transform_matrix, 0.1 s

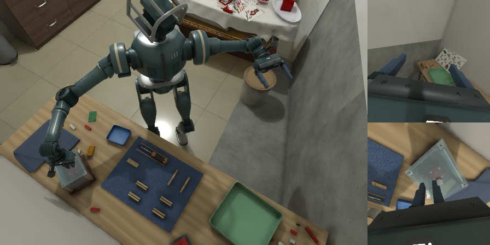R 472 -560 185, 0 0 -100, -8 -100 0, 18. L 441 451 523, 98 16 -13, 16 -99 1, 110. Base. Camera 965 -102 1308, -47 12 -88, 23 97 1
right matrix: 0.997 -0.077 0.000 0.472 -0.077 -0.997 -0.003 -0.560 0.001 0.003 -1.000 0.185; gripper: 0.018
left matrix: 0.131 0.161 0.978 0.441 0.031 -0.987 0.158 0.451 0.991 0.010 -0.134 0.523; gripper: 0.110
base: 0.000 0.000 0.000

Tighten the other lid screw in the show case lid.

right matrix: 0.942 0.335 0.002 0.480 0.335 -0.942 -0.003 -0.547 0.001 0.003 -1.000 0.185
